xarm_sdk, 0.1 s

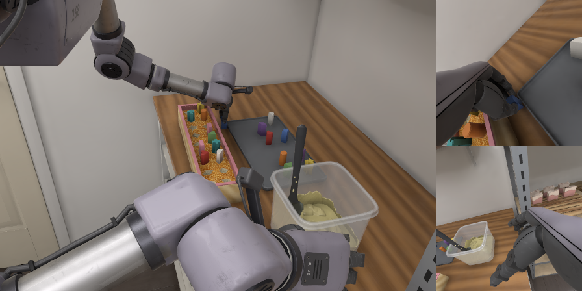R 393 -232 297, 4 73 -68, 99 -12 -7, 96, tips 15 -12 123, 26 105 124, 5 106 125, -16 106 122, -40 102 103. L 327 553 44, 0 0 -100, 1 -100 0, 15, tips 15 -30 125, 22 -61 126, 5 -60 126, -11 -40 66, -27 -38 59. Base. Camera 255 -588 698, 4 83 -56, 100 -3 3
right.set_servo_cartesian([393.0, -232.3, 296.8, -173.9, -46.8, 78.5])
right.set_gripper_position(850)
right.move_thumb(15.1, -12.1, 123.1)
right.move_index(25.9, 105.4, 124.4)
right.move_middle(5.0, 106.3, 125.3)
right.move_ring(-16.1, 106.2, 121.7)
right.move_little(-39.7, 102.0, 103.2)
left.set_servo_cartesian([327.1, 553.1, 44.4, -180.0, 0.0, 0.6])
left.set_gripper_position(136)
left.move_thumb(15.0, -30.3, 124.8)
left.move_index(21.7, -61.3, 126.0)
left.move_middle(5.0, -60.1, 126.1)
left.move_ring(-11.3, -39.7, 65.8)
left.move_little(-27.1, -37.8, 59.0)
base.move(0.0, 0.0, 0.0)

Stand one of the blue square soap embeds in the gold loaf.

right.set_servo_cartesian([392.7, -232.4, 297.0, -173.9, -46.8, 78.5])
right.move_thumb(15.0, -12.0, 123.1)
left.set_servo_cartesian([326.8, 553.0, 44.1, -180.0, 0.0, 0.6])
left.set_gripper_position(0)
left.move_thumb(15.1, -32.6, 124.1)
left.move_index(20.9, -56.6, 125.9)
left.move_middle(5.0, -58.6, 125.1)
left.move_ring(-11.5, -39.7, 65.9)
left.move_little(-27.5, -38.0, 58.3)
base.move(0.1, 0.0, 0.0)
